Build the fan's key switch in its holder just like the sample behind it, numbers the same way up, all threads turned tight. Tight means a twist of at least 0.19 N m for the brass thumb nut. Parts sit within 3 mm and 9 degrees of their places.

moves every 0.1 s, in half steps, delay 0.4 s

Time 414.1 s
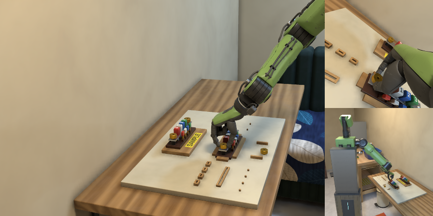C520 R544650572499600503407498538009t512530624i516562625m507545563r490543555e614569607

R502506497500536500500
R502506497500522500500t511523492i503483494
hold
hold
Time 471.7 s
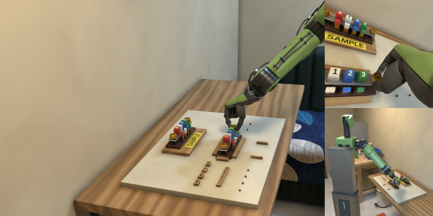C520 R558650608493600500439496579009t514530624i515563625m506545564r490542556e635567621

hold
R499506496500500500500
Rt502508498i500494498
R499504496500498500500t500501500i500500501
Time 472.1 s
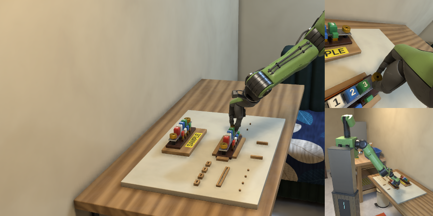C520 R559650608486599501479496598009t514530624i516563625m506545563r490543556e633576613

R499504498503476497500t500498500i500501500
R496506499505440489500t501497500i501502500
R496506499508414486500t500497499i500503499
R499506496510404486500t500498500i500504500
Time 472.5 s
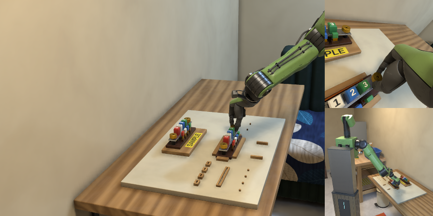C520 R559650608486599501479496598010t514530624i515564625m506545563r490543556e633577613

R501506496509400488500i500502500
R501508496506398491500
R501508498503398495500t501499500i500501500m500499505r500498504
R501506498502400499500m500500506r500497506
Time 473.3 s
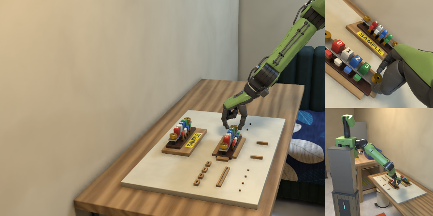C520 R558650608498600503401497513017t514524625i516568625m506544565r490541558e633557628

Rm500500502r500500502
Rm500500502
hold
hold
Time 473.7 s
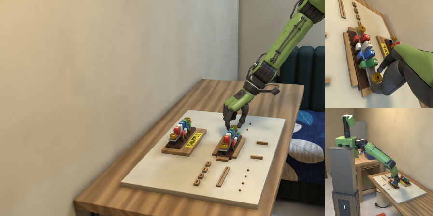C520 R558650608488598516411496455018t515524625i515569625m506544572r490540565e631551631

hold
R494506498
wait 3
Rt500506500i500496500
hold
Ri500496500
Ri500496500
Rt500500499i500495500
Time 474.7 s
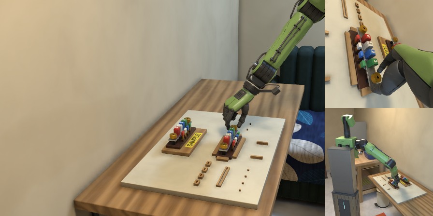C520 R558650608488598516411496455018t515524625i515569625m506543574r490540566e631551631

Rt500503499i500498499
Rt501509498i501493498m500500498r500500498
R496508499500500500500t501515496i502489496m500500497r500500497
Rt501515496i502487496
Rm500500497r500500497
R494506498490520497500m500500497r500500497
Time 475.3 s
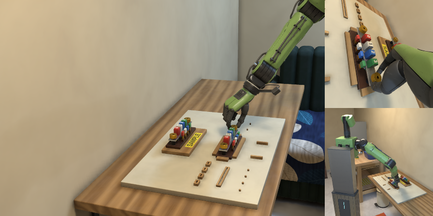C520 R558650608488598516411496455011t515528624i515565625m506544574r490540566e631551631

R494506500473556491500t501514496m500500497
R493506502469582492500m500500497r500500497
R494506500481594495500t503512497i501490497m500500497
R496504499492600500500t504510498i501492498m500500497r500501497
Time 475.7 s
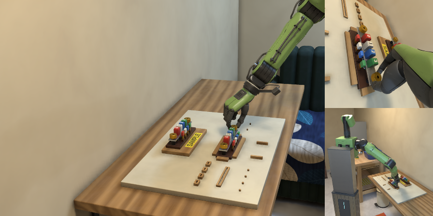C520 R558650608488598515410496456009t515530624i515564625m507544571r490540562e631551631

R498504499497602503500t504512497i501491498m500500497
R498506499497600505500t505514496i502489497m500500497r500501498
R501506498493600511500t505515496r500501498
R501506498490600514500m500501498
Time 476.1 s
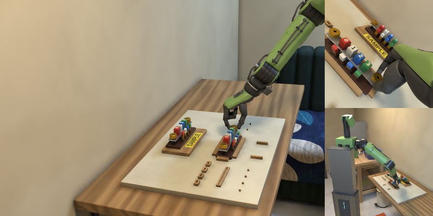C520 R558650608498600502401497516009t513530624i515563625m507544567r490540559e632554630

R501506496491598516500r500501499
R501506496496576514500r500501500
R499506496500538506500
hold
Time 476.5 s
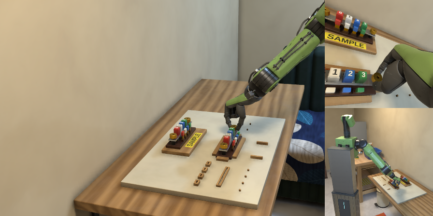C520 R558650608493600500439496579009t513530624i516563625m507544564r490542556e635568621

hold
Rt504511497i501491497
R499506498501490498500t501504499i500497499
R497506497504458493500t500499500i500501500
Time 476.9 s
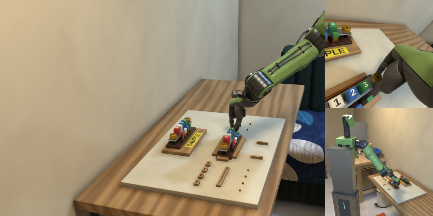C520 R559650608486599501479496598009t513530624i516563625m507545563r490543556e633577613

R496506499506424487500t500498500i500502500
R496506499508406486500t500497500i501503500
R499506498510400486500t499498500i500503500
R499506496509398490500i500502500
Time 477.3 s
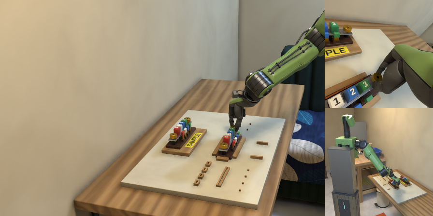C520 R559650608487599501473496596010t513530624i515564625m507545563r490543556e633576613

R501506496505400495500
R501506498503400497500
R500504500506400502500
R501504498519404505500t501499500i500501500m500499504r500499504
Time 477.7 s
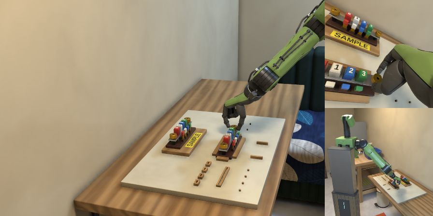C520 R558650608497600502418496557016t513526624i516568625m507545563r490543556e635565623

R500504494531414508500m500499506r500499505
R497506495523446508500m500500507r500499505
R497506497t501499500i499501500m500500506r500499505
Rm499500505r500499505
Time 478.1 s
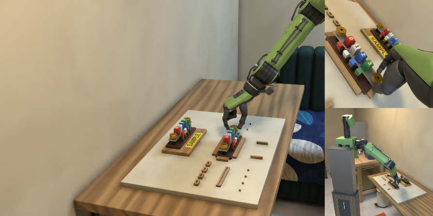C520 R558650608496600506401496486016t513525624i516568625m507545563r490543556e632553630

Rm499499504r500499504
Rt501505500i500497500
hold
Rt500505500i500496500
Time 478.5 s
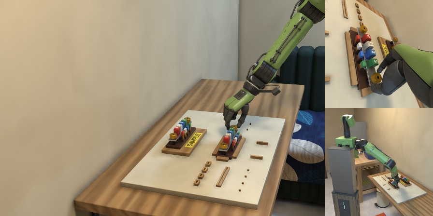C520 R558650608487598516411496454017t514524624i515569625m507544571r490541563e631551631

Rt500500499i500496500
R496506499t500499500
Ri500496500
Rt500502500i500499500
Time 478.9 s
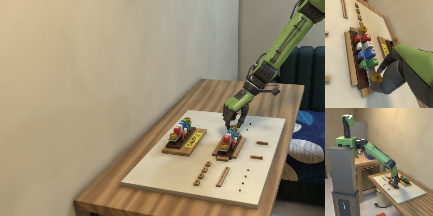C520 R558650608488598516411496455012t515528625i515567625m506543574r490540566e631551631

Rt501507498i501494498m500501499r500500499
Rt501508498i501493498m500500497r500500497
Rt501506499i501495499
R496506499498506499500t500505499i500494499m500500497r500500497
R496506501483536493500m500500497r500500497
R495506503470570490500t500507498i501493498m500500497
R493506502475590493500t501507499m500500497r500500497
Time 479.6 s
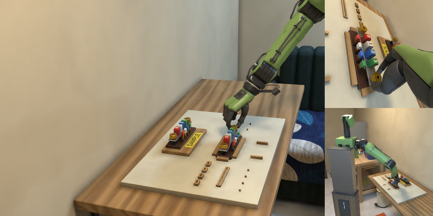C520 R558650608488598516411496455010t515529624i515564625m506543572r490540564e631551631

R496504499488598497500i501492498m500500497r500501497
R499504498496602501500t502507499m500500497
R501504498497602505500t503509498i501491498m500500497r500501498
R501504498494600509500t503510497i501490497m500501498r500501498
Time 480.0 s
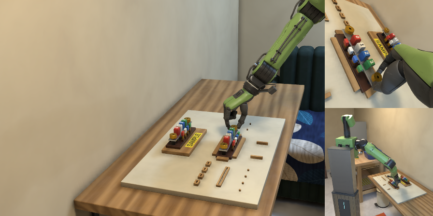C520 R558650608496600504401497488009t514529624i516564625m506543568r490540561e631551631

R502504499491598512500t504512497i502488497m500501498
R505504497492598514500t504513496i502487496r500501499
R503504495494592515500m500501499
R502506494497560510500
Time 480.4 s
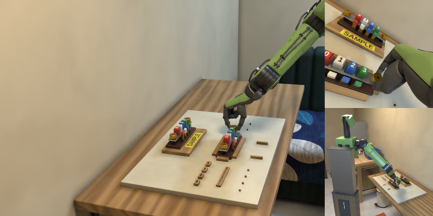C520 R558650608497600501419496559009t514529624i516563625m506543565r490542558e635562625

hold
Rt502511497i501490497r500501499
Rt502507499i500494498
Rt502505499i500496499m500500501r500500501
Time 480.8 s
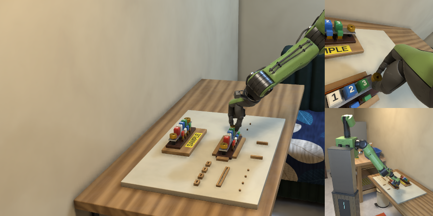C520 R559650608487599501475496597009t515530624i516563625m506545563r490543556e634575614

hold
R502504494t503507499m500499502
R503504495r500499501
hold
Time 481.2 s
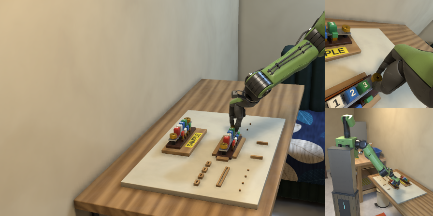C520 R559650608487599501479496598010t514529624i515563625m506545563r490543555e633577612

hold
Rt501504499i501496499
R501506496500492500500t500501500i500498500
R499506496502458494500t500499500i500501500
R497506497506424487500t500498500i500502500
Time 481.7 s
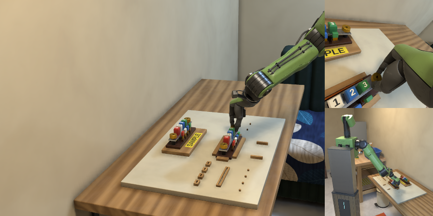C520 R559650608487599501478496598010t516529625i515564625m506544565r490542557e633577613

R497506497508406486500t500497500i500503500
R497506495510402486500t500496500i500504500
R499506496509402490500t500497500
R501506498503400495500m500499503r500499503
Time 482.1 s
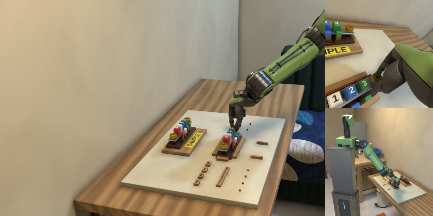C520 R559650608488599500466496594011t516529625i515565626m506544565r490542557e634574615

R501506498502400499500t499499500m500500506r500499505
R501506498506400502500t499500500m500500506r500499506
R501504496519404505500m500500502r500499505
R500504494529414508500m500500502
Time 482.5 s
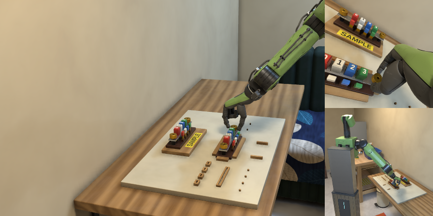C520 R558650608498600503413497548017t516524625i515569626m506544565r490542557e635562625

R497504495523448508500m500500502r500500502
R497506497510482503500
Rm500500502r500500501
Rm500500502
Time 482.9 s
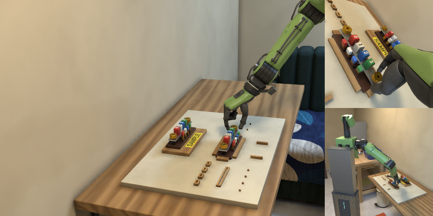C520 R559650608494600508403496477018t515524625i515570626m506544571r490541564e632552631

R496506499498500499500
hold
Rt500507500i500494500
hold
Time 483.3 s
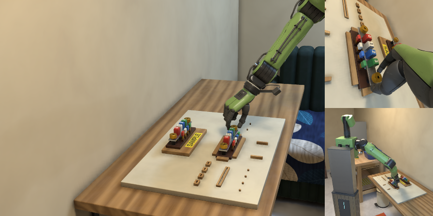C520 R559650608488598516411497454018t515524625i515570626m506543573r490540566e631551631

Rt500506500i500494500
Rt500506499i500498499
Ri500493498
Rt501510497i502488497m500500498r500500498
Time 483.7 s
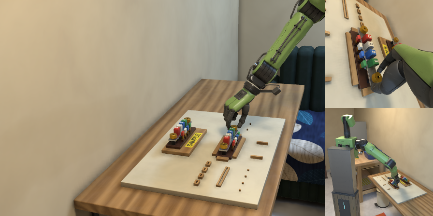C520 R559650608488598515411496454013t515527625i515567626m506543574r490540566e631551631

Rt501515495i503483495m500500497r500500497
Rm500500497
Rm500500497r500500497
Ri502484495m500500497r500500497
R494506498491520495500m500500497
R494506500475556491500m500500497r500500497
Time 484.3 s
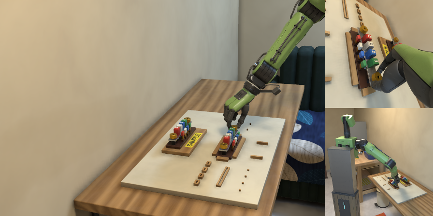C520 R559650608488598515411496454009t515531624i515565626m506543572r490540564e631551631

R493506502472584490500
R494504500481596495500t503515496m500500497r500501497
R496504499492600500500
R500504500497600503500t504515496m500500497r500501498
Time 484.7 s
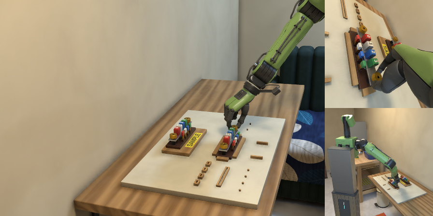C520 R559650608490599513409496459008t515531624i516564626m507544569r490540561e631551631

R502504501497600505500
R502504499493600511500
R504504499492598514500t505515496i501486496m500501499r500501499
R505504497493598517500
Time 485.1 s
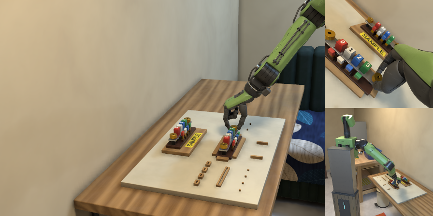C520 R558650608498600502403497526008t513530624i516563625m507544565r490541558e634557628

R505506495496576514500
R503506495498538506500
hold
hold
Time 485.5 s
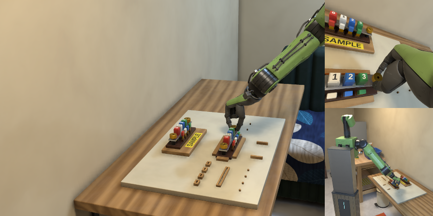C520 R558650608492600499446496584008t513530624i516563625m507544563r490542556e635571618

hold
hold
Rt502508498i501492498
R501506498501492498500t499500500i500499500
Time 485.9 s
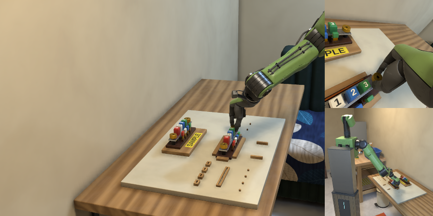C520 R559650608486599501479496598009t515531624i515564626m507545563r490542556e633577612

R499504498504458493500t500498500i500501500
R497506497506422487500t500498500i500503500
R497506497508406486500t500497500i500504500
R499506498509402488500t500496500i500505500m500500502r500499502
